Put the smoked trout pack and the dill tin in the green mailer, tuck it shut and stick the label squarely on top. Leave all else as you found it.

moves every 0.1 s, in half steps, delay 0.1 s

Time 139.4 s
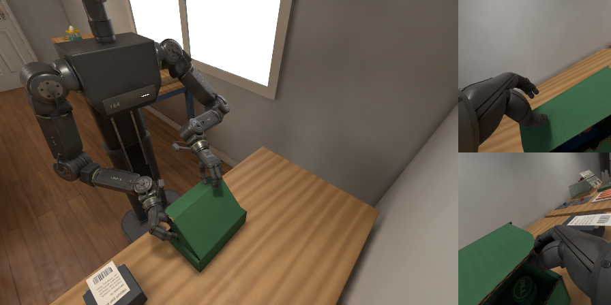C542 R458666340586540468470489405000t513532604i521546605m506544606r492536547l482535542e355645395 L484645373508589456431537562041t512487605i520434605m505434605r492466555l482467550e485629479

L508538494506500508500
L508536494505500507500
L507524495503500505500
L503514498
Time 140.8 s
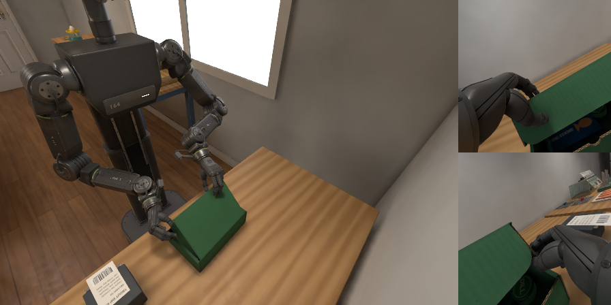C542 R457666340586540468470489405004t513530605i521547605m506545605r492536547l482535542e353645395 L485651373512587453431541559036t514487604i520438605m505437605r492466555l482467550e481632481

R446492507500498503500t500495499i500506500m500507500r500499501l500499501 L490520510480498475500m500504499
R435486492498488511500t500490499i500511500m500513500r500499504l500499503 L487526512480500475500m500505499r500500498l500500498e467518526
R432478477496480522500t500485498i500515500m500517500r500499503l500498505 L485532513479500474500i500503500m499506499e464518526
R430472471493476532500t500484499i499515500m500516500r500499506l500500504 L483536514477500472500e461518525
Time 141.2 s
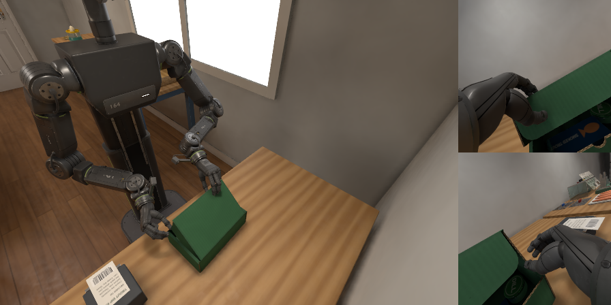C542 R448665341585543471473488404021t513522604i521555605m506554606r492535549l482534544e343642393 L484654374524579444437557553033t515483604i520438605m506438605r492466553l482467548e476635486

R430472471490476537500t500491500l500500502 L483538514477500472500t498494499i500503499
R431472476487480541500t500498501r500499504l500500501e422444418 L482542516479500474500m500505499
R432474480484484543500r500500502l500500501 L483544514480500475500
R433476486481490543500t500501500 L485540513482502478500r500500499
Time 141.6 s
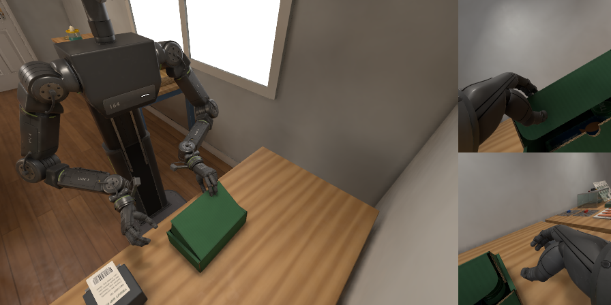C542 R436661336578558478489479403045t512510604i520567605m506567606r492534554l481534547e330634380 L482660376535567435446571545031t514483604i520439605m505439605r492466553l482467547e470638488

R436478489479494542500r500500501l501499503 L487532509486502483500
R455486495484498529500l501499502 L492520506490502490500
R474492499490500517500
hold
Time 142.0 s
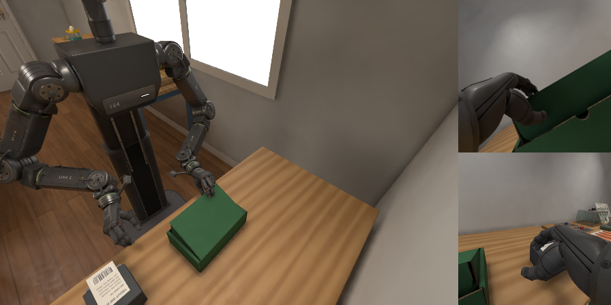C542 R427658334565571474498468405044t512511604i520568605m506567606r492534556l482533550e323629375 L481664377540559430453579540031t514483604i520439605m505439605r492466552l482467547e468639489

hold
Li499503500
hold
R496498501498500501500 L498500501501500502500t499496500i500502500m500504499
R478494501489500513500 L498500504508500511500t500499500i500501500m500501500
